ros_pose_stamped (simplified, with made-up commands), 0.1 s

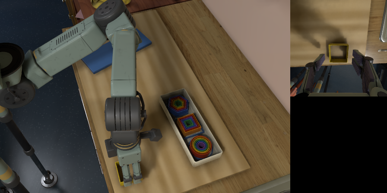R 477 -340 976, 0 1 -100, -6 -100 -1, 78. Base. Camera 402 -672 1727, 21 56 -80, 94 -34 1
pose: {position: {x: 0.4771, y: -0.3404, z: 0.9760}, orientation: {x: -1.000, y: 0.030, z: 0.000, w: 0.003}}
gripper: {position: 0.0785}
base: {forward: 0.0000, left: 0.0000, turn_left: 0.000}

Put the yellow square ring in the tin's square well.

pose: {position: {x: 0.4771, y: -0.3404, z: 0.9740}, orientation: {x: -1.000, y: 0.030, z: 0.001, w: 0.002}}
base: {forward: -0.0001, left: 0.0001, turn_left: 0.000}
